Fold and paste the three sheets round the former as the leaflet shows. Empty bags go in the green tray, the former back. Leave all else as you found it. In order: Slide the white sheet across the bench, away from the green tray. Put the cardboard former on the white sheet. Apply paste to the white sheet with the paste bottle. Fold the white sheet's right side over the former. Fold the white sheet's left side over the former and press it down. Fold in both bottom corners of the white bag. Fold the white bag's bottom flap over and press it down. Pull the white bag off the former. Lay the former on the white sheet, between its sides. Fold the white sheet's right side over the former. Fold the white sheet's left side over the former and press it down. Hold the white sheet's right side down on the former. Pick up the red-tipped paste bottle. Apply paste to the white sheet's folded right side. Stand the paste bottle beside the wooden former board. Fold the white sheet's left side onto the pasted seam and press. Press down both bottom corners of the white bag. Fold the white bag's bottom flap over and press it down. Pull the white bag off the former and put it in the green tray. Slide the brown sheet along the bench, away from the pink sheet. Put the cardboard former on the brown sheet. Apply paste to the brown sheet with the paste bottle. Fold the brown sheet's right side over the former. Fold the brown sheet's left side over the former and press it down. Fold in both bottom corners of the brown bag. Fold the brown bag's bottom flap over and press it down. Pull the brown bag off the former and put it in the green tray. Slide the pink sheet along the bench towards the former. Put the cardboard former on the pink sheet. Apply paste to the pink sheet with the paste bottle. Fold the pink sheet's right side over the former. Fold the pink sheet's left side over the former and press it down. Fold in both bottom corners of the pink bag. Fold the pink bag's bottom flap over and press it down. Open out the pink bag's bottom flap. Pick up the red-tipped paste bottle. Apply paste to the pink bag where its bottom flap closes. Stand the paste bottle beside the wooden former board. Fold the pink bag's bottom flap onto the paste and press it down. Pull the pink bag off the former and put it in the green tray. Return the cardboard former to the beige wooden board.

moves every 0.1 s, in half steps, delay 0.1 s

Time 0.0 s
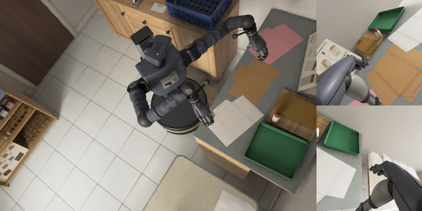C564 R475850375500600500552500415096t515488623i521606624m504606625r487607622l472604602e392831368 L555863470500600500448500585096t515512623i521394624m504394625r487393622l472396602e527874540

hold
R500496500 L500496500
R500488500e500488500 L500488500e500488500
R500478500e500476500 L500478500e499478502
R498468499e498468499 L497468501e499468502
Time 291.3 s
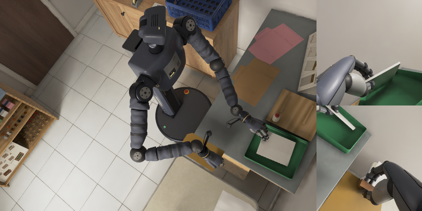C564 R484888316500600500583500444015t515530624i524560625m506560625r490543556l478542550e384827319 L553888343551565443456576548002t515462623i523444624m506445625r490457556l478459551e497860458

L499544497517500515500t500500499i500499500m500499500
L501536498513500513500t500500499i500497500m500497500
L503528499513500511500t500500499i500496500m500496500
L502518501508500506500t500500499i500495500m500496500
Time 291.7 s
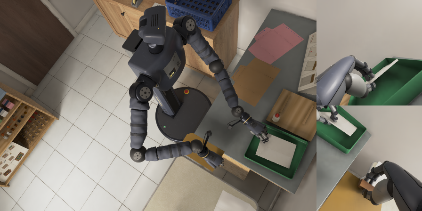C564 R484888316500600500583500444015t515530624i524560625m506560625r490543556l478542550e384827319 L553896343545574450450567555009t515467624i523442624m506442625r490457556l478459551e496860456

L500508500t500511500i500486501m500486500r500502504l500500503
L500504500t500520500i500480500m499481499r500501504l500501503
L500500500502500501500t500517501i501484501m500483500r500502507l501502506
Lt500508500i501493500m500493500l500501503
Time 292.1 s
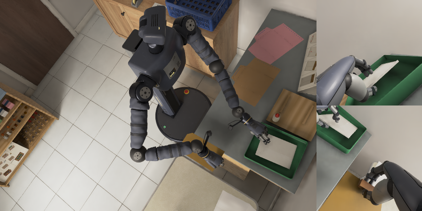C564 R484888316500600500583500444015t515530624i524560625m506560625r490543556l478542550e384827319 L553898343543576452449565556040t515480624i523425625m506426624r490458559l478459553e497859455

Li501500501r500500504
Lt500499500r500500502l500500502
Li500501500r500500502
hold
Lr500500502l500500502
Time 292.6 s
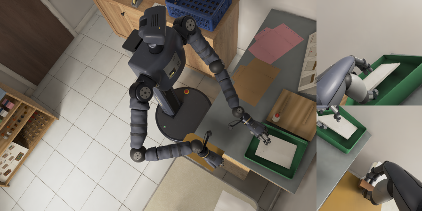C564 R484888316500600500583500444015t515530624i524560625m506560625r490543556l478542550e384827319 L553898343543577452449564557046t515484624i524423626m506422625r490459565l478460558e497859455

hold
hold
Ll501501501
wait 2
L499484502
L496470503
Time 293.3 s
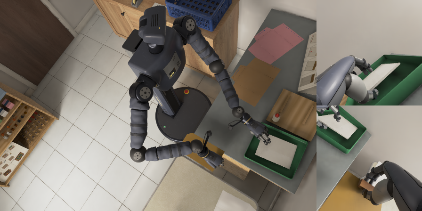C564 R484888316500600500583500444015t515530624i524560625m506560625r490543556l478542550e384827319 L553897343543577452448564557046t515484624i524423625m506422625r490459567l479461560e497859456

L496460503
L496454503
L495456502e521492513
L496466503502500501500t500505500i500495500m500496500
